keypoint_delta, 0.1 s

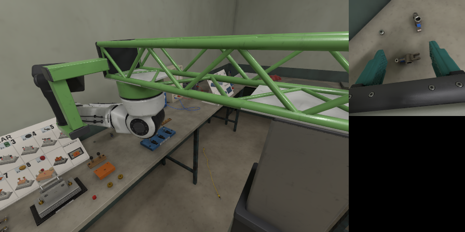R -355 593 1007, -10 59 80, 99 0 13, 76. Base. Camera 1504, -2 48 88, 100 5 0

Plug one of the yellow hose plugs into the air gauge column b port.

R497529499499480514499481513 B500500500
